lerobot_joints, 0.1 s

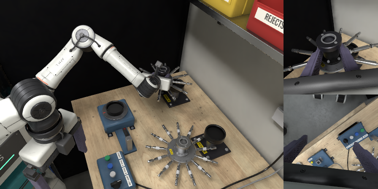R joints 146 -2 -108 66 -32 98 -117, 370 49 324, 0 0 -100, 0 100 0, 128. L joints -30 131 7 95 -115 88 120, 431 676 192, -4 90 -44, 100 4 -1, 44. Torso joints 345. Camera 650 -131 862, -27 67 -70, 92 38 1
{"right_j1.pos": 146.3, "right_j2.pos": -2.1, "right_j3.pos": -108.4, "right_j4.pos": 66.4, "right_j5.pos": -31.5, "right_j6.pos": 98.2, "right_j7.pos": -116.8, "right_grip.pos": 100, "left_j1.pos": -30.1, "left_j2.pos": 130.7, "left_j3.pos": 7.4, "left_j4.pos": 95.4, "left_j5.pos": -115.3, "left_j6.pos": 88.1, "left_j7.pos": 119.7, "left_grip.pos": 35, "t1.pos": 345.0}

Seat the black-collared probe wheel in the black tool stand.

{"right_j1.pos": 146.4, "right_j2.pos": -1.7, "right_j3.pos": -108.4, "right_j4.pos": 67.0, "right_j5.pos": -31.5, "right_j6.pos": 98.1, "right_j7.pos": -116.7, "right_grip.pos": 100, "left_j1.pos": -36.4, "left_j2.pos": 131.6, "left_j3.pos": 9.7, "left_j4.pos": 83.9, "left_j5.pos": -116.1, "left_j6.pos": 81.7, "left_j7.pos": 114.4, "left_grip.pos": 23, "t1.pos": 345.4}
